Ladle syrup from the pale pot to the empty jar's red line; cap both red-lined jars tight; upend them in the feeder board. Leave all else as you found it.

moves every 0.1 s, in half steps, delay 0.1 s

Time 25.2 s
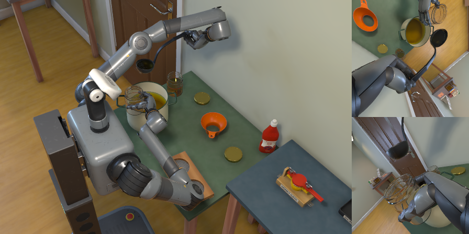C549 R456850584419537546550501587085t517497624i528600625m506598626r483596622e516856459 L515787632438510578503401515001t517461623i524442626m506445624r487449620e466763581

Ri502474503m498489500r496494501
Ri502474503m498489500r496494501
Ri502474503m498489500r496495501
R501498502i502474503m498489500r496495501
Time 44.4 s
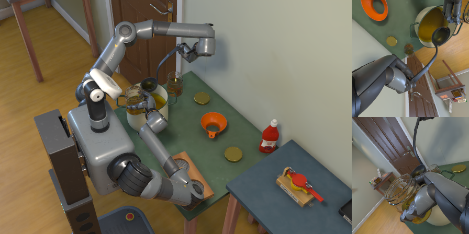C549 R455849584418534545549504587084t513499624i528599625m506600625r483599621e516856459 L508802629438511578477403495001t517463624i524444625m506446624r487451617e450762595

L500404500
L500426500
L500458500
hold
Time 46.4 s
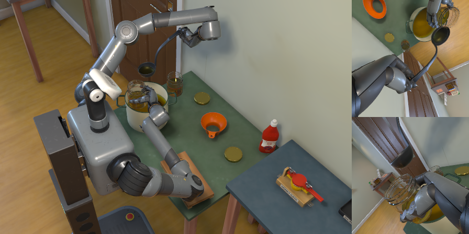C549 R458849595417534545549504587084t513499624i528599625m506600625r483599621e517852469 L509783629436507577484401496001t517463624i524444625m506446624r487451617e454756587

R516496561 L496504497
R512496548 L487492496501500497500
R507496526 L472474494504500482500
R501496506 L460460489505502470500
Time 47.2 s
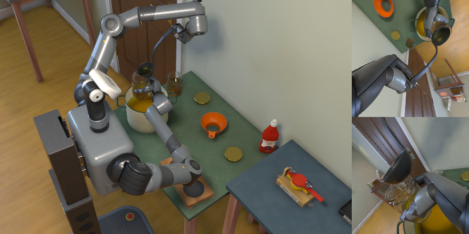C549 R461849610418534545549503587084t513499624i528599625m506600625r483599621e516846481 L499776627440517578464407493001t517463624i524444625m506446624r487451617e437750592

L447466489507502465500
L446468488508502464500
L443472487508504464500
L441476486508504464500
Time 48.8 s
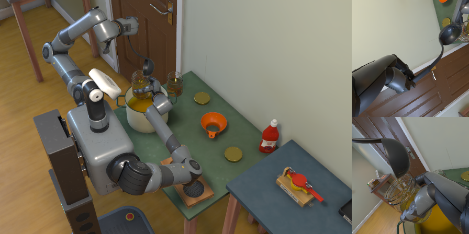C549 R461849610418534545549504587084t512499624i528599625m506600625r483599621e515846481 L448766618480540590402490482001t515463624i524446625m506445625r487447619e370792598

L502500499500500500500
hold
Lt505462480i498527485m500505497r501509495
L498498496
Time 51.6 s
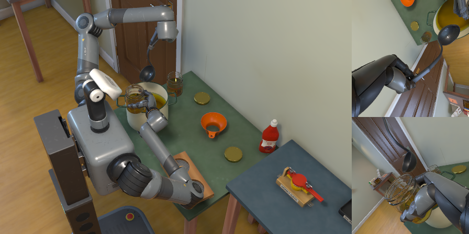C549 R456849584418534546550503587084t512499624i528599625m506600625r483599621e516856460 L484778622448524582432431477001t516463624i524445625m506445624r487447618e413758603

R497498499499498503500 L512608496500500509500
L512608496502500508500e531516508
R502498499500500500500 L514608493502500508500e539514505
L514606493501500506500e544520506
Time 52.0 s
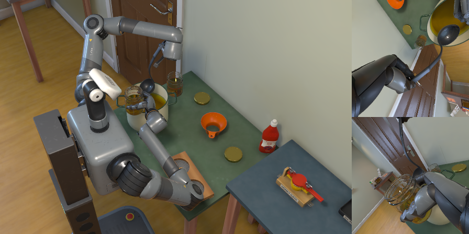C549 R455849583417534545549504587084t512499624i528599625m506600625r483599621e516856459 L487801622445518582438426475001t516463624i524445625m506445624r487447618e420762605

L515604494501500506500e547524507
L515602499501502506500e547526505
L517596502500506504500e545528504
R499496498 L521588505499508503500e539526502
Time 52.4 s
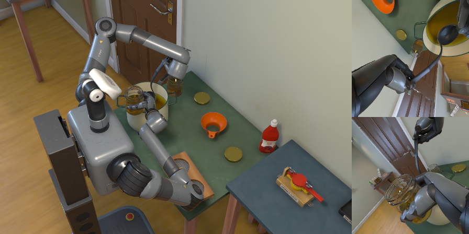C549 R455849583418534545549504587084t512499624i528599625m506600625r483599621e516856459 L491823621444514582442423473001t516463624i524445625m506445624r487447618e431767606

L519574506500508500500
L516560505500506500500
L508534503498502501500
L500510500497498504500
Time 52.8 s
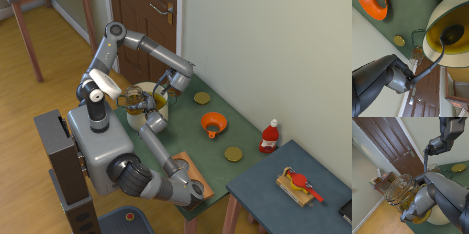C549 R455849583417534545549504587084t512499624i528599625m506600625r483599621e516856459 L496840623448512584442422475001t516463624i524446625m506445625r487446619e439772606

L500488500495496507500
L504476500493494513500
L510464502491492518500
L511456503491490521500
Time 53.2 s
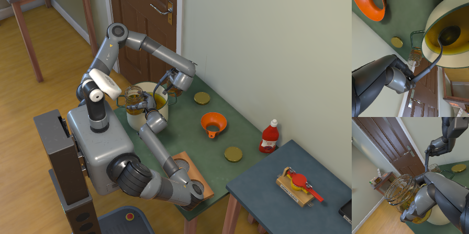C549 R455849583417534545549504587084t512499624i528599625m506600625r483599621e516856459 L496839623445512583447418477001t516463624i524446625m506445624r487448618e440773606

L509450504491490518500
L508450503494494514500
L505458502497496511500
L505466502497498508500
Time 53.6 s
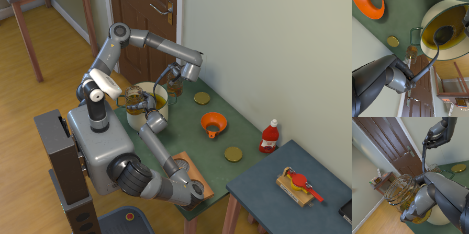C549 R455849583417534545549504587084t512499624i528599625m506600625r483599621e516856459 L498829624439510578459411480001t517463624i524445625m506446624r487450617e443771604

L512472505495498512500
L521472509493498517500
L532472513491496525500e543496475
L540468515487496532500e561492461
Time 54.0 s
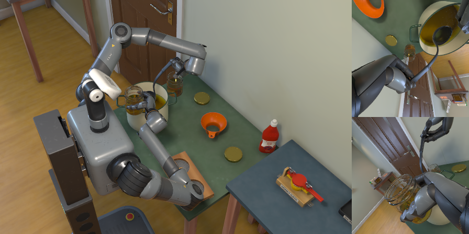C549 R455849583418534545549504587084t512499624i528599625m506600625r483599621e516856459 L500823625437508577467407483001t517463624i524445625m506446624r487450617e446770602

L540458515487498532500e559484453
L534444514490498528500e548486457
L521424509494498519500e527480466
L509408504497500511500e510464468
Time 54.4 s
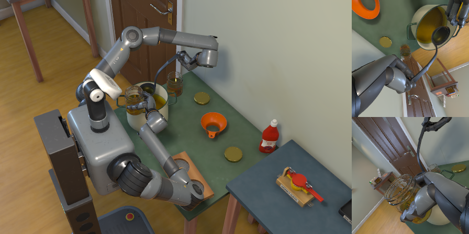C549 R455849583417534545549504587084t512499624i528599625m506600625r483599621e516856459 L508814628434502575487401491001t517463624i524444625m506446624r487451617e457768594

L503396501e499458469
L502394499
L501406497
L502424499i497529484r500503498
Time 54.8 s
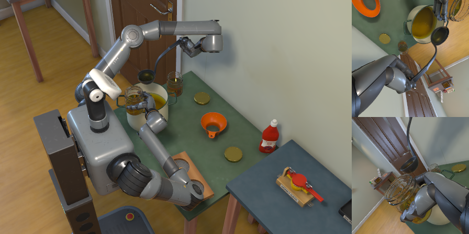C549 R455849583417534545549504587084t512499624i528599625m506600625r483599621e516856459 L510793629434501575491401493001t517463624i524444625m506446624r487451617e458760587

L500458500
hold
L499498498
L499500498499498503500
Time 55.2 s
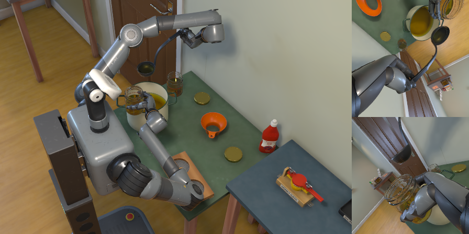C549 R455849583417534545549504587084t512499624i528599625m506600625r483599621e516856459 L510783629434501575491401493001t517463624i524444625m506446624r487451617e458757585

hold
hold
L499498498
hold
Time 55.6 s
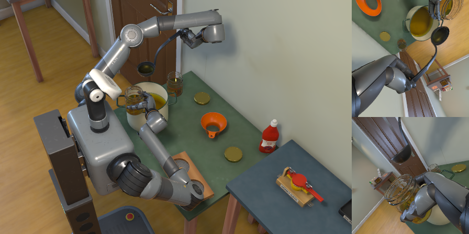C549 R455849583417534545549504587084t512499624i528599625m506600625r483599621e516856459 L510783629434501575491401494001t517463624i524444625m506446624r487451617e458758585

hold
Lt503462480r500502499
hold
R501498506
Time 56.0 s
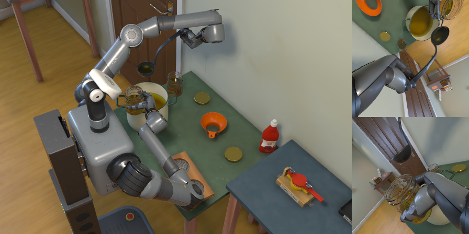C549 R455849583417534545549504587084t512499624i528599625m506600625r483599621e516856459 L510783629434501575491401494001t517463624i524444625m506446624r487451617e458758585

R506498524 L499502498
R512496545 L498504501
R516496561 L499506503500500504500
R516496570 L499508503
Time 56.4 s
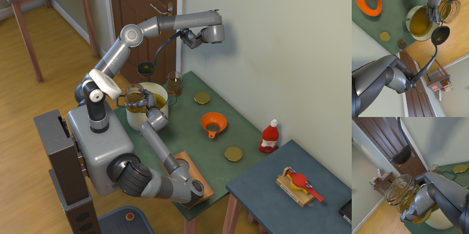C549 R456849588417534545549504587084t512499624i528599625m506600625r483599621e517855464 L510783629434501575491401493001t517463624i524444625m506446624r487451617e458758585

R517496572e502466560 L498508501
R520496569 L495502498500502500500
R517496559 L489494497500502496500
R511496542 L482484496502500487500
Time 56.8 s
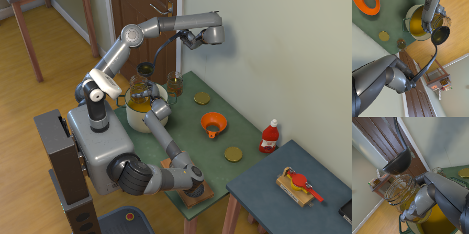C549 R460849604417534545549504587084t512499624i528599625m506600625r483599621e517848476 L509785630434500575492401493001t517463624i524444625m506446624r487450617e458758586

R506496520 L469470493503502480500
L459458490504504473500
L451454487505502466500
L450454486506502463500
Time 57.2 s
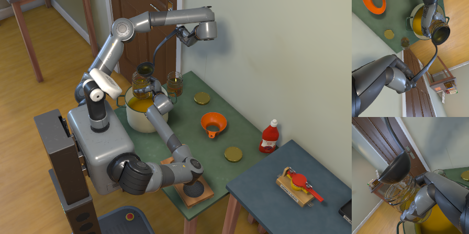C549 R462849610417534545549504587084t512499624i528599625m506600625r483599621e516845481 L504780629436507576478403491001t517463624i524444625m506446624r487450617e447753589

L449458488507504465500
L449462488507504465500
L446466488507502465500
L445468486507502467500t502461479r500502499
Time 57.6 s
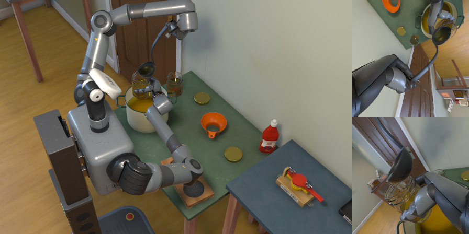C549 R461849610417534545549504587084t512499624i528599625m506600625r483599621e516845481 L493772627442520579451414487001t517463624i524444625m506446624r487450617e428749594

L443472487507504467500
L441476486507504465500
L436480486507502465500
L436482486509500466500
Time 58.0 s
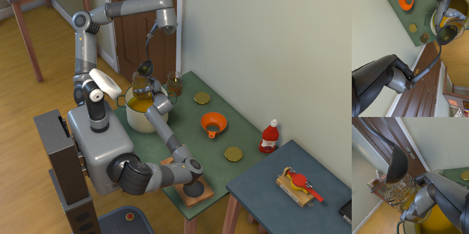C549 R461849610417534545549504587084t512499624i528599625m506600625r483599621e516845481 L481767624451530582430430484001t515463624i524445625m506445624r487447618e408753598

L434484485509500466500
L434488482507502465500t505462480
R499496498 L433494483507502465500
L431498484508500464500
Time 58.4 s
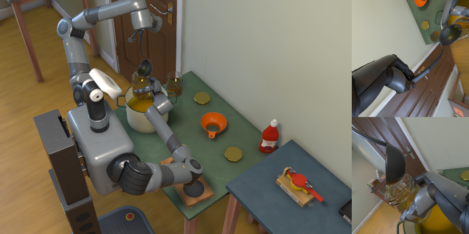C549 R461849610417534545549504587084t512499624i528599625m506600625r483599621e516845481 L467765621461537584414452481001t515463624i524445625m506445625r487446618e391764602

L429502485507500465500
L432506486506500468500e437582488
L442506488506498472500e440568480
L456504489506498481500e459550481
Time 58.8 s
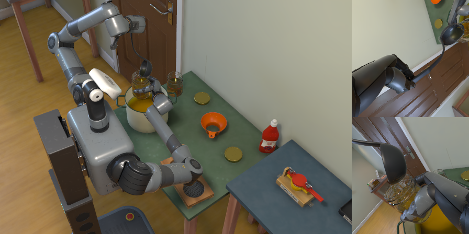C549 R461849610417534545549504587084t512499624i528599625m506600625r483599621e516845481 L453766619472541587405478479001t515463624i524446625m506445625r487446619e377783601

L479500491e481530494
L495500496501500497500
hold
L502498499
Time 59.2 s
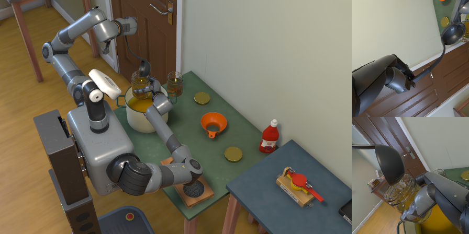C549 R461849610417534545549504587084t512499624i528599625m506600625r483599621e516846481 L447767617475541588403487478001t515463624i524446625m506445625r487445619e371790599

L499498498499498498500
hold
hold
hold
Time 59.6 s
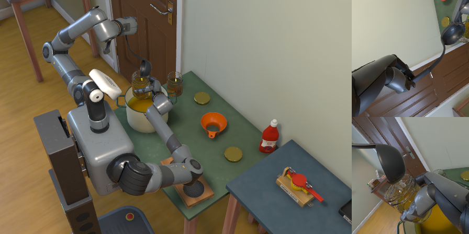C549 R461849610417534545549504587084t512499624i528599625m506600625r483599621e516846481 L447767618474542587403488477001t515463624i524446625m506445625r487445619e372790599

Lt507462480i498527485m500506497
hold
L500498496
hold
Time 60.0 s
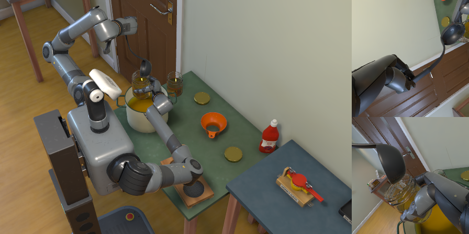C549 R461849610417534545549504587084t512499624i528599625m506600625r483599621e516846481 L447767618474542587403488477001t515463624i524446625m506445625r487445619e372790599

hold
hold
hold
hold
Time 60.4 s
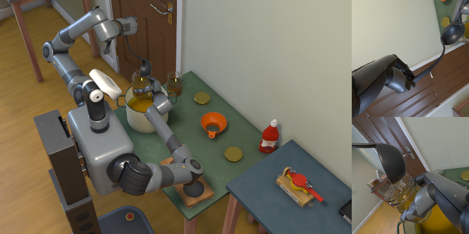C549 R461849610417534545549504587084t512499624i528599625m506600625r483599621e516846481 L447767618474542587403488477001t516463624i524446625m506445625r487445619e372790599

hold
hold
hold
L504498498501502502500
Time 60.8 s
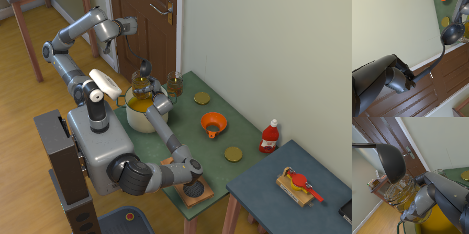C549 R461849610417534545549504587084t512499624i528599625m506600625r483599621e516846481 L447767618474542587403488477001t516463624i524446625m506445625r487445619e372790599

L524496503498502510500
L551492507497500520500
R501498493 L574490511495500530500
R499498485 L588490513493500535500
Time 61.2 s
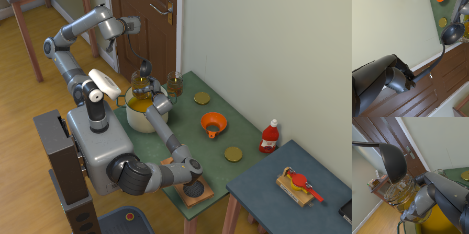C549 R461849610418534545549504587084t512499624i528599625m506600625r483599621e516846481 L452766619472541587404480478001t516463624i524446625m506445625r487445619e376783600

R494498467 L590490512493500538500
R488496452 L587494511494500537500e591422502
R485496440501500502500 L576508512496496536500
R483496432 L564522510497492533500
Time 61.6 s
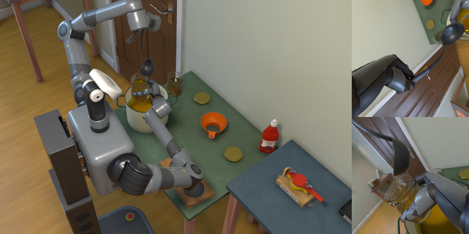C549 R460849604418534545549504587084t512499624i528599625m506600625r483599621e516849476 L471764622461536585414454480001t516463624i524446625m506445625r487446619e395765603

R484498430 L550546510495486530500t507462480r501507496
R483496432 L539564509498484526500
R484496443e505510454 L526584507499484521500
R486496456 L518598504501486515500
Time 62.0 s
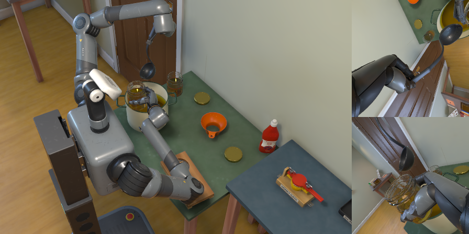C549 R457849589418533546550504587084t512499624i528599625m506600625r483599621e516855464 L482772624446528579429435474001t516463624i524445625m506445624r487446618e412758602

R491498473 L511606503504488512500
L510610502503488510500e539514506
L512612501502488508500e544516506
L513612502502488508500e551522507
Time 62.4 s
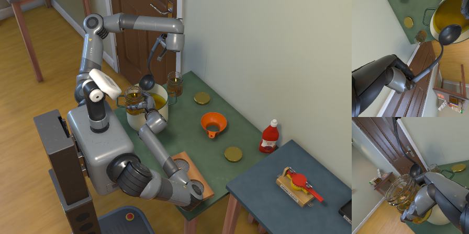C549 R455849583418533546550504587084t512499624i528599625m506600625r483599621e516856459 L485794625435520573439428466001t516463624i524445625m506445624r487447618e421760604

L511612503500488509500e553528506
L509610504500488509500e556532504
R501496497 L507604510497486511500
L505596518493486513500
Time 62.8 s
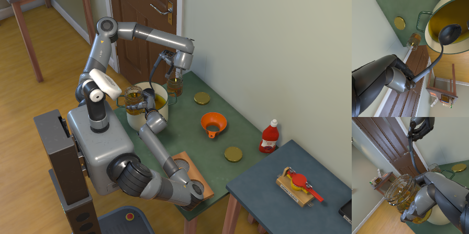C549 R455849583417533545549504587084t512499624i528599625m506600625r483599621e516856459 L488819626427514566448425459001t516463624i524445625m506445624r487447618e432766605

L500590527488484515500
L497584533483484515500
L495578534481486516500
L497572533481488516500i498526485r500506497
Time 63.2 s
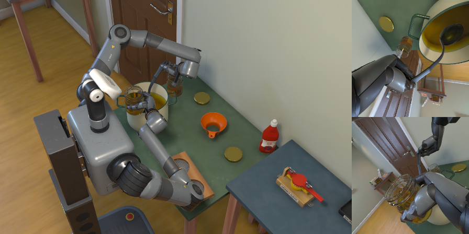C549 R455849583417533545549504587084t512499624i528599625m506600625r483599621e516856459 L488838631418510556463416460001t516463624i524446625m506445624r487446618e443776606

L497562529482492518500
L498554526481496516500
L499548523481498516500
L498542522483498515500
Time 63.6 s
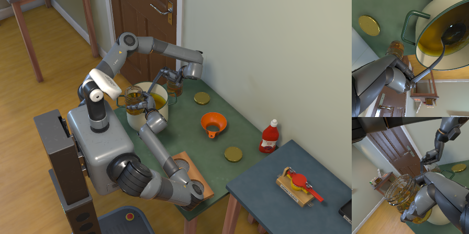C549 R455849583417533545549504587084t512499624i528599625m506600625r483599621e516856459 L487852638413506549477407471001t516463624i524446625m506445624r487445618e449786606

L493536517487498509500
L491530514493498504500
L488522511499498498500
L488514506502498495500
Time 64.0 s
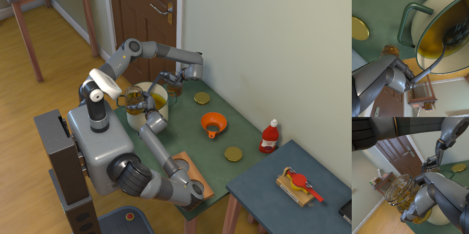C549 R455849583417533545549504587084t512499624i528599625m506600625r483599621e516856459 L486861642412504546485403480001t516463624i524446624m506445624r487446618e453793606

L492506502503498496500
hold
hold
hold
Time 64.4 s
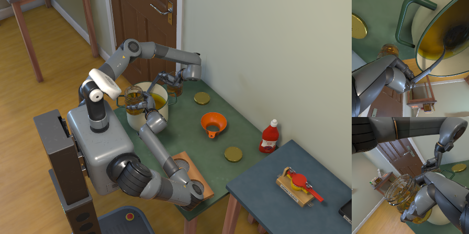C549 R455849583417533545549504587084t512499624i528599625m506600625r483599621e516856459 L485863643411505545483404478001t516463624i524446624m506445624r487445618e451794606

hold
Lt504479492i499514494m500503499r500503499
Lt499500500i500501500m500501500r500501500
Lt500501500i500499500m500499500r500499500
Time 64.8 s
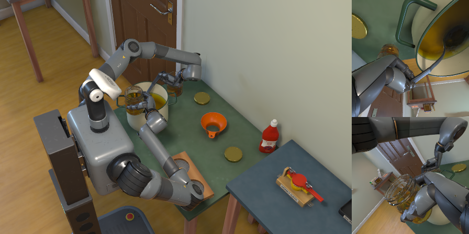C549 R455849583417533545549504587084t512499624i528599625m506600625r483599621e516856459 L485863643411505545483404478001t516463624i524446624m506445625r487445618e451794606

Lt500501500i500498500m500498500r500498500
Lt500501499i500498499m500497499r500497500
Li500498500m500497500r500497500
Lt501507499i501491500m500492500r499490501
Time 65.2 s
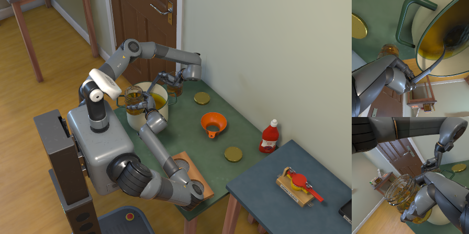C549 R455849583417533545549504587084t512499624i528599625m506600625r483599621e516856459 L485863643411506545483404478007t516466624i524443625m506442624r486443618e451794606

Lt501511500i501486500m500487500r499484502
Lt501515500i502484500m500484500r498480502
Lt500516500i502483500m500483500r499484502
Lt500517500i502483500m500483500r498483501
